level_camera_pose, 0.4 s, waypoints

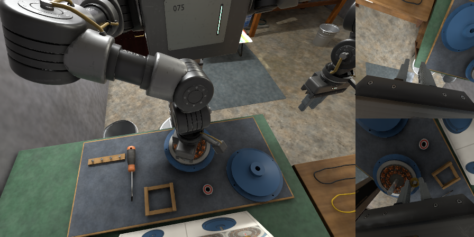R 17 523 235, 0 100 0, -30 0 -95, 22. L 424 478 383, -1 100 0, -98 -1 -22, 28. Base. Camera 672, -3 81 58, 100 4 0
R504631309500600500470500405022 L606619346499600500402499478028 B500500500

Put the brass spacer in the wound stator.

R506624329500600500470500405000
